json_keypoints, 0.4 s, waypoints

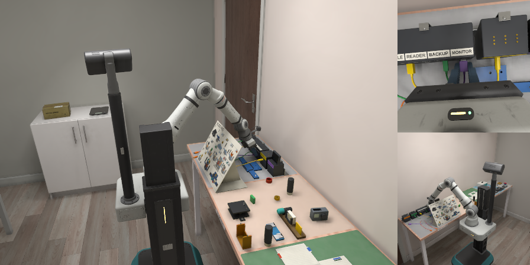R 227 -615 52, 0 -44 -90, -100 -1 1, 18. Base. Camera -1306 59 900, 90 -19 -39, -22 -98 -3
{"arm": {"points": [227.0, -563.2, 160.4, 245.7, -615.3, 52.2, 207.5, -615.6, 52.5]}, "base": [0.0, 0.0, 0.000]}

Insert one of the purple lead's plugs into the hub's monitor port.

{"arm": {"points": [226.0, -578.4, 156.3, 236.2, -635.5, 50.8, 216.2, -635.7, 50.8]}}
